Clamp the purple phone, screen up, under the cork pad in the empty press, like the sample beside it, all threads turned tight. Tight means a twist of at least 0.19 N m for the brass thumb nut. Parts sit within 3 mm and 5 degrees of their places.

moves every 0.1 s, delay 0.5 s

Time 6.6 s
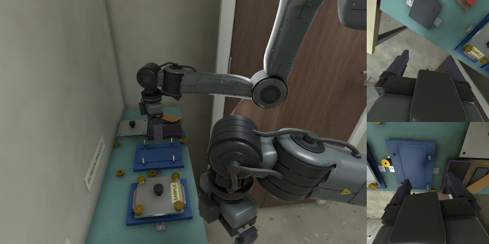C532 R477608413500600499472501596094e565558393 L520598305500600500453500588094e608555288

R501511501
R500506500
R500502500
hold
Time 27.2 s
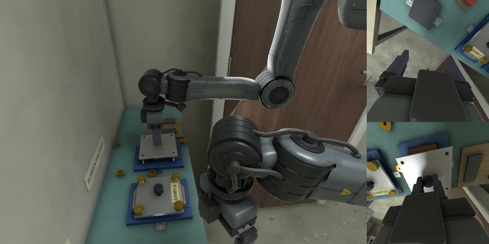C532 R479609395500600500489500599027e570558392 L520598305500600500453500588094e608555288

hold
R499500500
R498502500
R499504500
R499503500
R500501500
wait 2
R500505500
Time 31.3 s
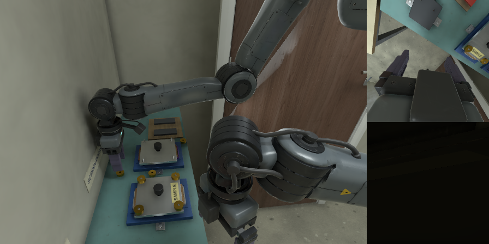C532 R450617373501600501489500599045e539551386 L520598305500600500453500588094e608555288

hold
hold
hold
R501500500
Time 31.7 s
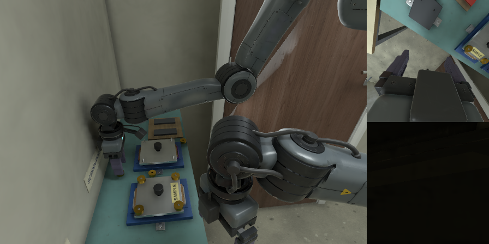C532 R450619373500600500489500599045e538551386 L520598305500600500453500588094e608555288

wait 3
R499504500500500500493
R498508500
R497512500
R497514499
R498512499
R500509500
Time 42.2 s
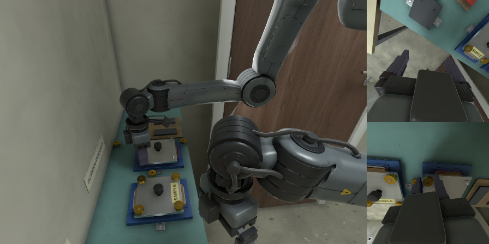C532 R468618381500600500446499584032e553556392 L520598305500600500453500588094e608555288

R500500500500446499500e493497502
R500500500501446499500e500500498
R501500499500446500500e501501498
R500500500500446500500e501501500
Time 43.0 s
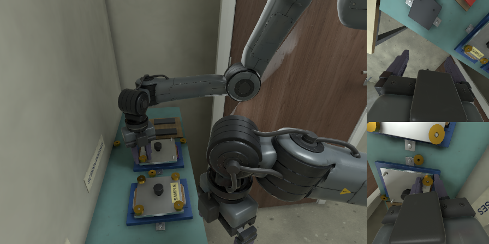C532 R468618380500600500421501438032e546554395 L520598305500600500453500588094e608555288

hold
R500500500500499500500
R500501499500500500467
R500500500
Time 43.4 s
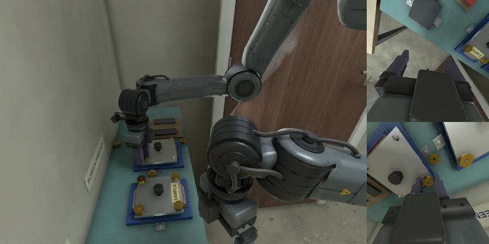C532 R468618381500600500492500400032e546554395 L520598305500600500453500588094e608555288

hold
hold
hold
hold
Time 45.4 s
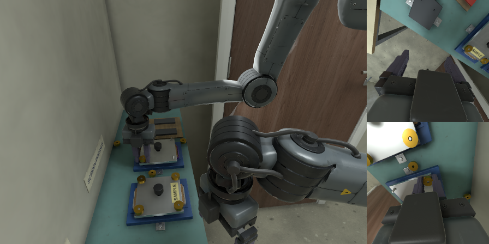C532 R468618381500600500403500524024e557557390 L520598305500600500453500588094e608555288

R499500500500554500500
R499500500500554500500
R499500501500553500500
R499500501500553500500
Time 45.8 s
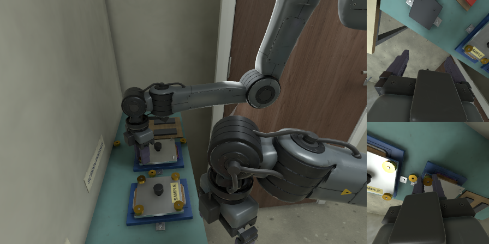C532 R468618381500600500452500588024e558557390 L520598305500600500453500588094e608555288

R499500501500554500500
R499500501500554500500
R499500501500554500500
R499500501500554500500e486496490
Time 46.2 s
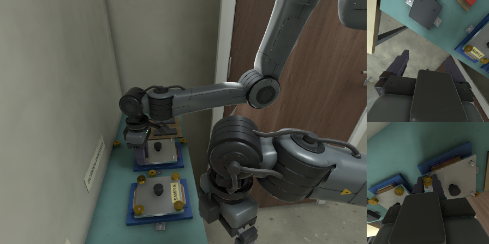C532 R468618381500600500533500595024e556557389 L520598305500600500453500588094e608555288

R500500501500554500500
R500500501500554500500
R500500501500554500500e492496491
R500500501500554500500e498499497
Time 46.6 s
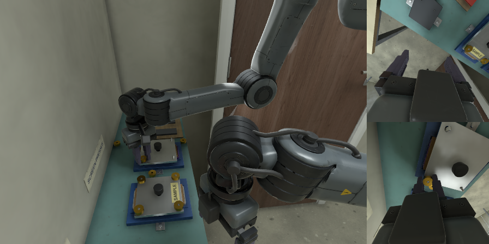C532 R468618380500600500592500540024e552556387 L520598305500600500453500588094e608555288

R500500501500553500500e500500500
R500500501500553500500e501501501
R500500501500554500500e501501501
R500500501500554500500e501501501
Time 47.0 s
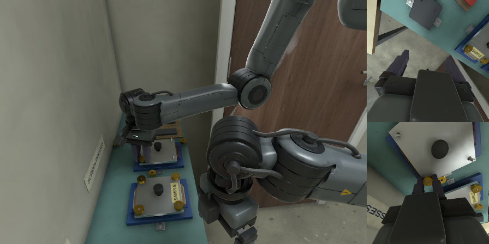C532 R468618380500600500591500458024e547554382 L520598305500600500453500588094e608555288

R500500501500554500500e499500499
R500500501500554500500e496498495
R500500500500550500510
R500500500500531500508
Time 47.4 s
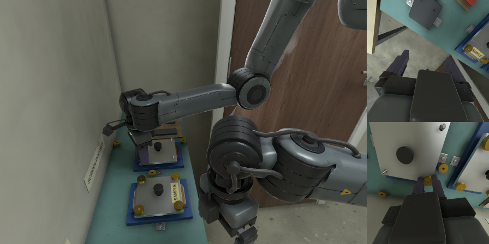C532 R468618381500600500531500405024e547554382 L520598305500600500453500588094e608555288

hold
R500500500500501500500
hold
hold
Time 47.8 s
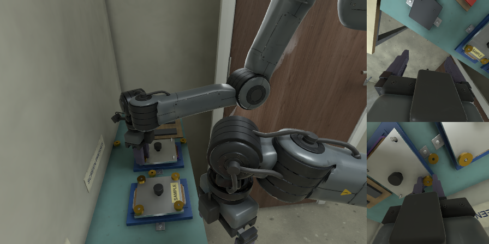C532 R468618381500600500452500413024e545553380 L520598305500600500453500588094e608555288

hold
hold
R500500500500477500500
R500500500500454500500e513507518
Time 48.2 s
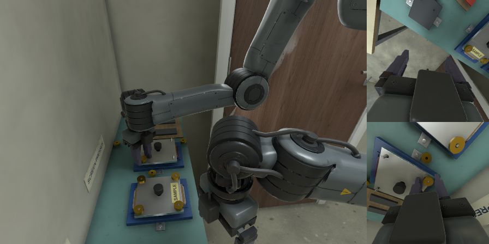C532 R468618381500600500436500423032e544552378 L520598305500600500453500588094e608555288

R501501501500447500500
R501500501500446500500
R500499500500446500500
R499500500500446500500
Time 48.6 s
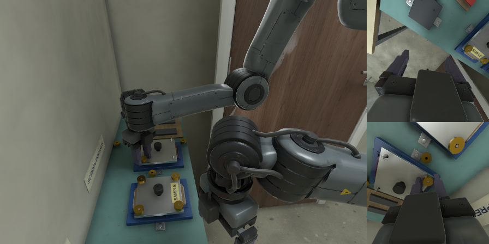C532 R467618380500600500448500414032e545553380 L520598305500600500453500588094e608555288

R500500500499446500500
R500500500499447500500
R500500500499447500500
R500500500500446500500
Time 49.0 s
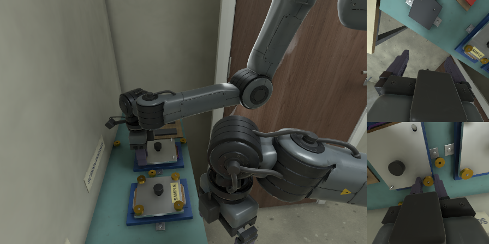C532 R468618381500600501528500404032e551555386 L520598305500600500453500588094e608555288

R500500500500446501500
R500500500499447500500
R500500500499447500500
R500500500500447500500
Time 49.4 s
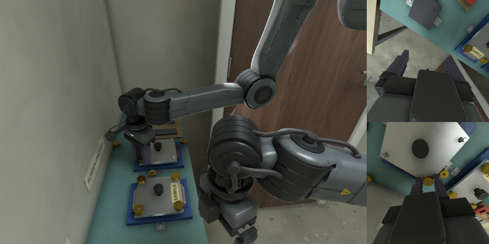C532 R468618381501600500590499456032e555556389 L520598305500600500453500588094e608555288

R500500500500446500500
R500500500500446500500
R500500499500446500500
R500500500500446500500
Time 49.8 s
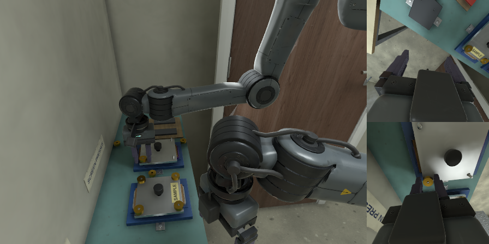C532 R468618381500600500593500537032e557557389 L520598305500600500453500588094e608555288

R500500500500447500500
R500500500500447499500
R499500500500446499500e488497502
R499500500499446500500
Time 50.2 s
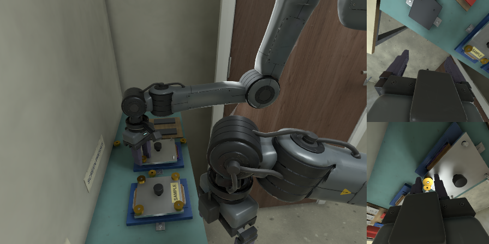C532 R468618381500600500535500594032e557557390 L520598305500600500453500588094e608555288

R500499500499447500500
R501500500500447500500
R500500500500446500500
R499500500500446500500
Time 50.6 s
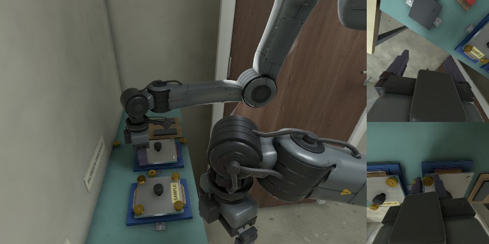C532 R468618381500600501454500589032e554556391 L520598305500600500453500588094e608555288

R500500500500446499500
R500500500500447499500e492497503
R500500500500447500500e500500500
R502501499500446500500e501501499
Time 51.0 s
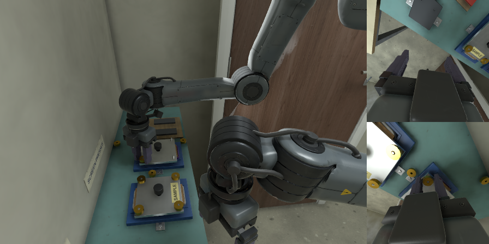C532 R468618381500600500404500526032e549555393 L520598305500600500453500588094e608555288

R500500500500446500500e501501499
R499499500500446500500e501500499
R500500500500446500500e500499500
R500500500500450500500e499499501
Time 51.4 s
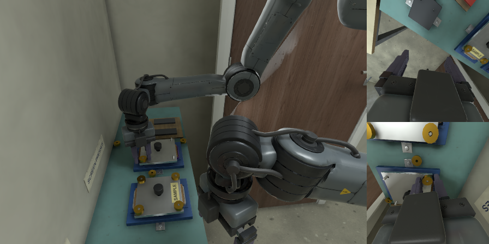C532 R468618381500600500415500447032e546554395 L520598305500600500453500588094e608555288

R500500500500469500500
R500500500500489500500
hold
R500500500500500500467
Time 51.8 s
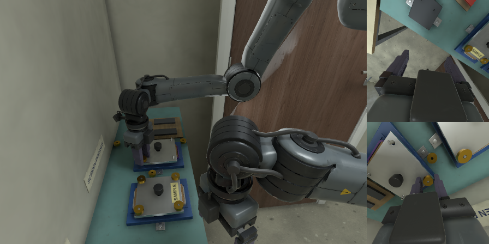C532 R468618381500600500482500402032e546554395 L520598305500600500453500588094e608555288

hold
R500500500
hold
hold
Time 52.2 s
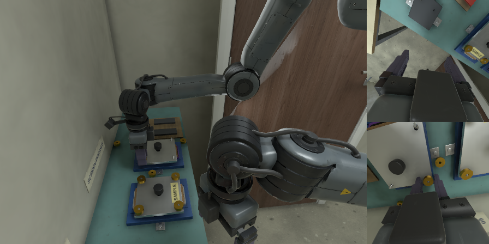C532 R468618381500600500510500401032e545553396 L520598305500600500453500588094e608555288

hold
R500500500500504500500
R500500500500523500500
R500500500500544500500
R500500500500553500500
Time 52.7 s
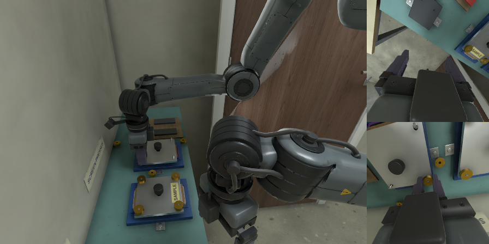C532 R468618381500600500510500401024e545553396 L520598305500600500453500588094e608555288

R500500500500554500500
R500500500500554500500
R500500500500555500500
R500500500500555500500
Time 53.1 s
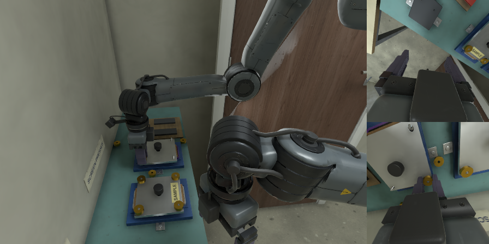C532 R468618381500600500486500401024e548554394 L520598305500600500453500588094e608555288

R500500500500554500500
R500500500500553500500
R500500500500554500500
R499500500500554500500
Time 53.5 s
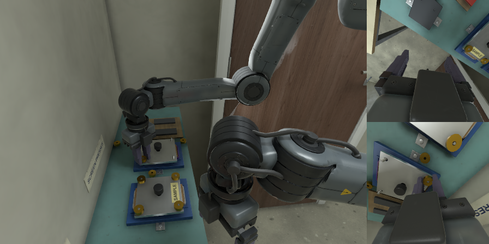C532 R468618381500600500417500444024e553556391 L520598305500600500453500588094e608555288

R499500500500554500500
R499500500500554500500
R499500500500554500500
R499500500500553500500
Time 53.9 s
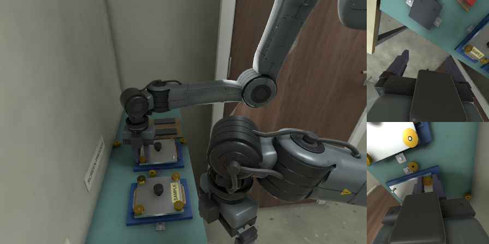C532 R468618381500600500403500523024e557557390 L520598305500600500453500588094e608555288

R499500500500553500500
R499500500500554500500
R499500501500554500500
R499500501500554500500
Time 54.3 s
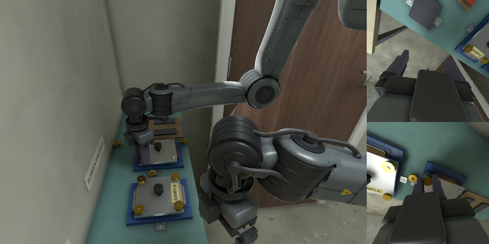C532 R468618381500600500452500588024e558557390 L520598305500600500453500588094e608555288

R499500501500554500500
R499500501501554500500
R499500501501553500500e486496492
R499500501500553500500
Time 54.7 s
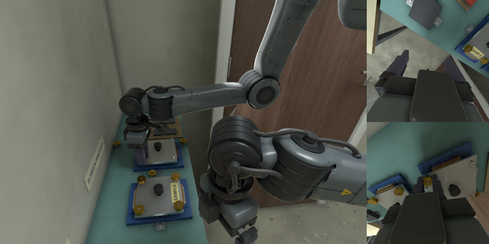C532 R468618380500600500533500595024e556557389 L520598305500600500453500588094e608555288

R499500501500554500500
R500500501500554500500
R500500501500554500500e492497492
R500500501500554500500e498500498
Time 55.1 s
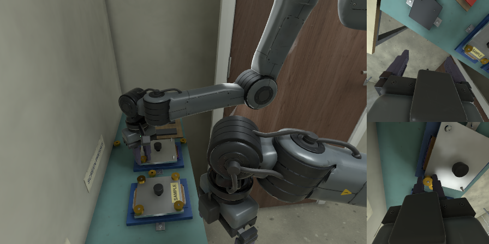C532 R468618380500600500592500539024e552555386 L520598305500600500453500588094e608555288

R500500501500553500500e501500500
R500500501500553500500e501500501
R500500501500554500500e501501501
R501500501500554500500e501501501
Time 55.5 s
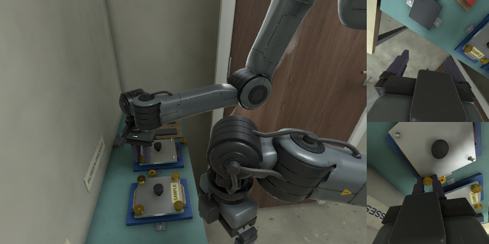C532 R468618380500600500591500459024e547553382 L520598305500600500453500588094e608555288

R501500501500554500500e499500499
R500500501500554500500e496498495
R500500500500550500513
R500500500500531500500
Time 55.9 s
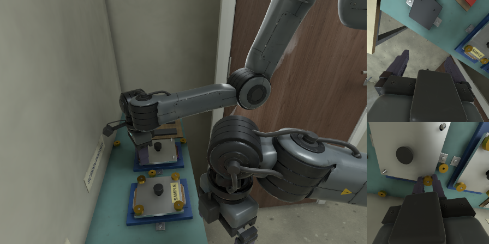C532 R468618380500600500531500405024e547554382 L520598305500600500453500588094e608555288

hold
R501500500500501500500
R500500500
hold
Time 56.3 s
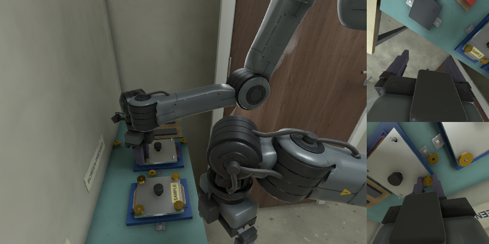C532 R468618381500600500451500413024e545552379 L520598305500600500453500588094e608555288

hold
hold
R500498500500490500500e504503511
R500495500500479500500e509506521
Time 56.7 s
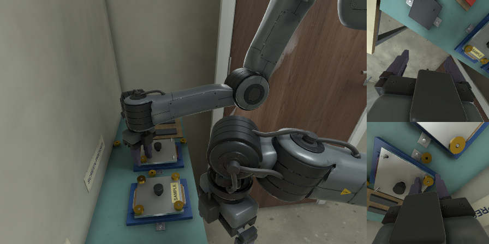C532 R468618381500600500436500423037e544552378 L520598305500600500453500588094e608555288

R501493501500467500500e511506525
R500490500500457500500
R500489500500452500500
R501489501499451500506
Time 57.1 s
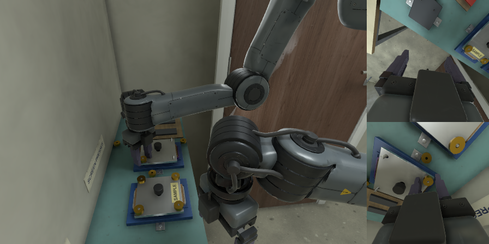C532 R468618380500600500438500421037e545553379 L520598305500600500453500588094e608555288

R503490503499451500500
R505492507500451500500
R510495511500451500500
R514498515499452500500
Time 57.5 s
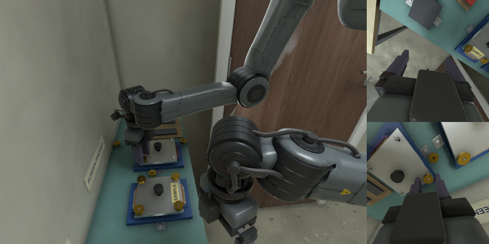C532 R468614381500600501489501401037e549555390 L520598305500600500453500588094e608555288

R517500517499452500500
R518500518500451500500
R518500519500451500500
R517500520500451500500
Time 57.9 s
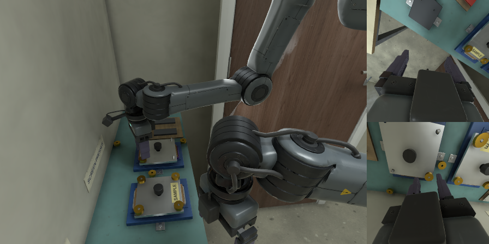C532 R469610383500600501561500421043e556557395 L520598305500600500453500588094e608555288

R517500519500451500500
R518500519500451500500
R518500519500451500500
R518501519500451500500
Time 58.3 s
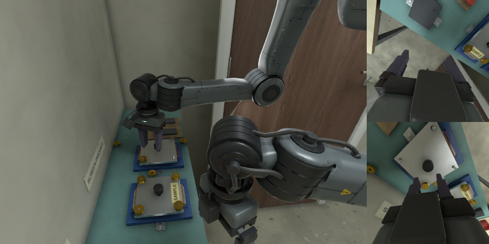C532 R477610390500600500599500484043e567558395 L520598305500600500453500588094e608555288

R517500519500451500500
R518500519500451500500
R518500519500451499500
R518500519500451499500e503498484
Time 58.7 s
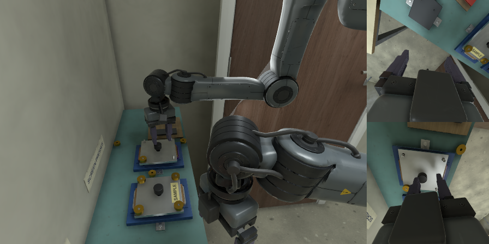C532 R485610399500600500583500556043e576558392 L520598305500600500453500588094e608555288

R517500519500451500500e501498483
R516501517500454500500e500499486
R513505513501465500500e500500493
R508510509500478500500e502500500
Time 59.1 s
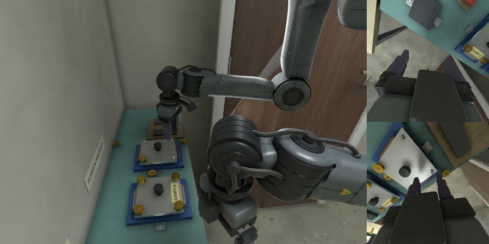C532 R493610408500600500522500598043e581558386 L520598305500600500453500588094e608555288

R503514504500489500500e503500507
R501517502
R500515500
R500512500
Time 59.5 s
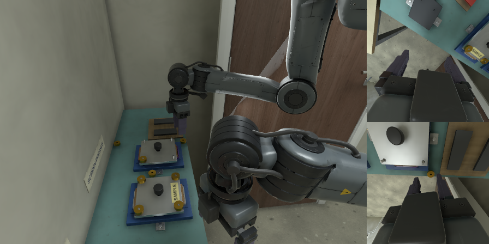C532 R500610416500600500453500588043e581557380 L520598305500600500453500588094e608555288

R500507500
R500503500
hold
hold
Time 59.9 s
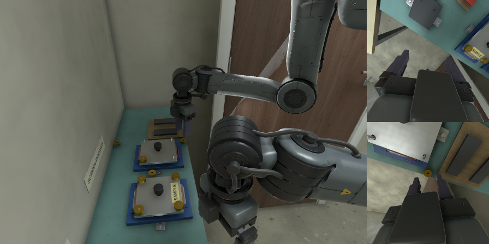C532 R502617417500600500440500580043e583558384 L520598305500600500453500588094e608555288

hold
R500503500500500500490
R500508500
R500512500
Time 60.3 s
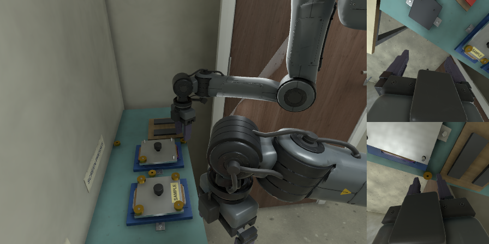C532 R502620417500600500441500580043e584558386 L520598305500600500453500588094e608555288

R500514500
R500512500
R500509500
hold
R500501500
